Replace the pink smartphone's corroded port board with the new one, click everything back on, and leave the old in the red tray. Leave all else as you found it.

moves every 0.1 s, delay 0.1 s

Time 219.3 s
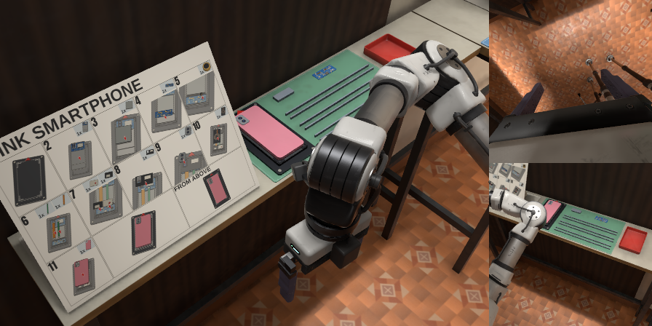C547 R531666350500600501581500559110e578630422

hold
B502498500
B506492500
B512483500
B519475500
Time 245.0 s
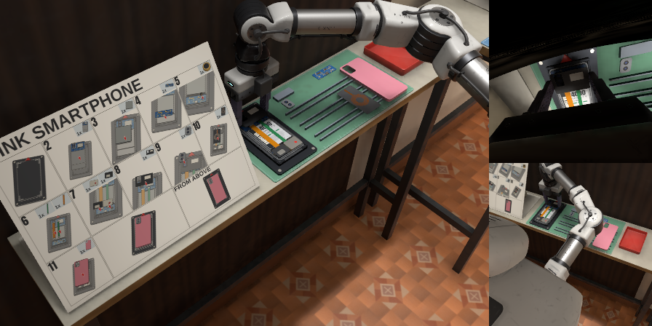C547 R507688462500600500575500566068e595641471

R530495510
R543497514
R550500516
R550502516
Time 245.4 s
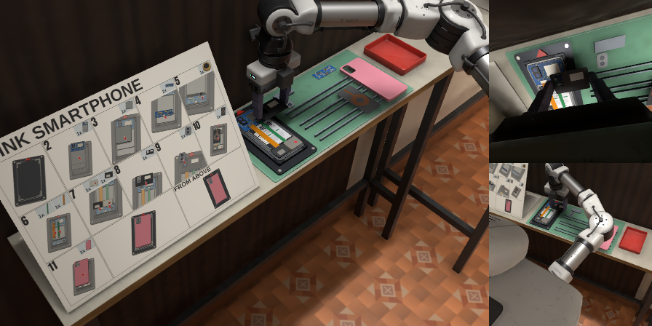C547 R523687467500600501575500566068e611640478

R546504514
R541506513
R530508509
R519508506
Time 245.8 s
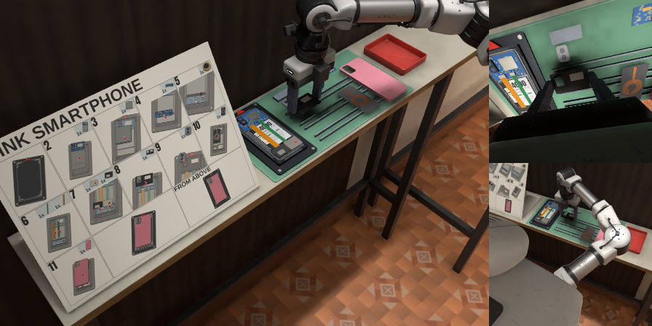C547 R539689472500600500575500566068e627642482

R509509503
R503509501
R500507500
R500505500
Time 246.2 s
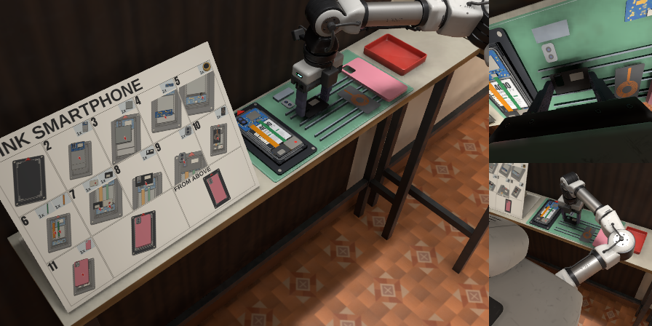C547 R541692473500600500575500566068e630643483

R500503500
R500502500500500500514
R500501500500500500506
hold
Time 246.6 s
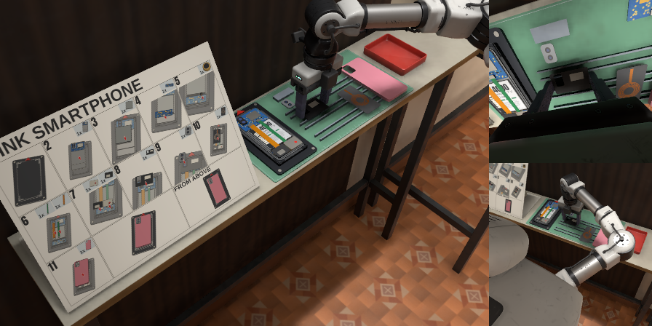C547 R542693473500600500575500566068e630644483

hold
hold
hold
hold
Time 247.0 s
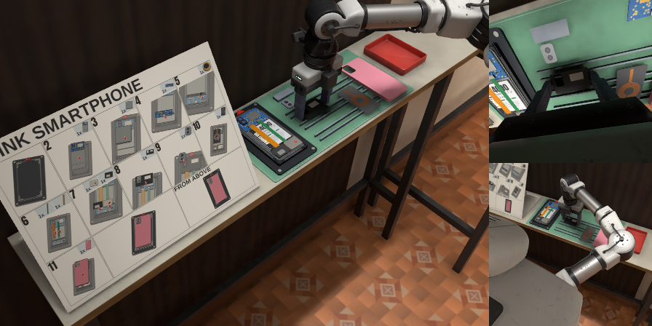C547 R542693473500600500575500566074e630644483

hold
R500495500
R499491500500501500500
R498491497500505500500
R497493492500512500460
R494493484500524500500
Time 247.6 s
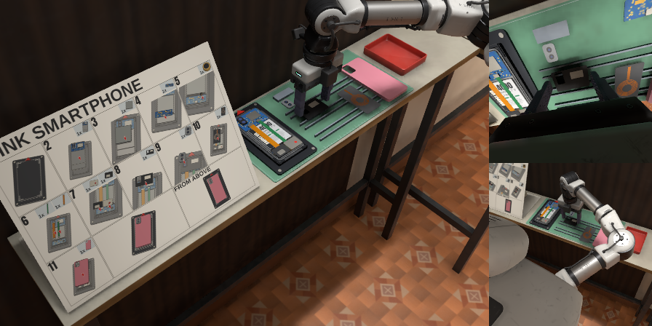C547 R541690472500600500578500562074e629642483

R491492478500534500500
R489492475500540500500
R489493474499541500500
R490495474499541500500
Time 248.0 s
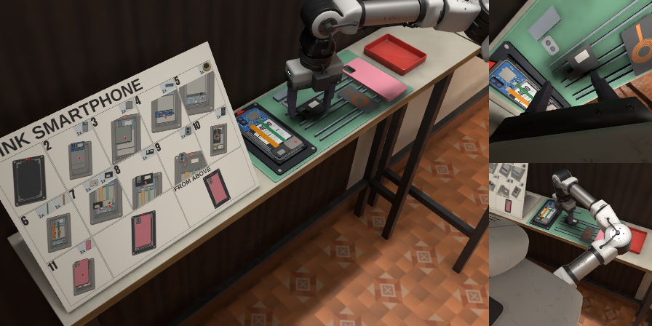C547 R537687463500600501598500519074e624636480

R490497474500541500500
R489499474500541500500
R489500475500540500500e485496495
R491501477500537500500e485502497
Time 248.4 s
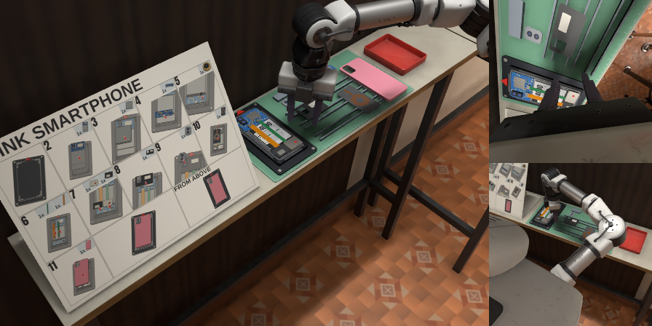C547 R533686452501600500592500462034e618631477

R492502479500533500500e487499496
R494503485500525500500
R496504490500516501500
R498505496
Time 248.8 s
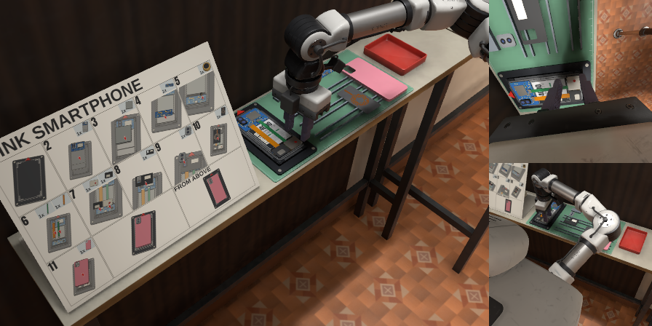C547 R530687445501600500569500427034e614630476

R499504499499502500500
R500503500
R500501500500500500500
hold
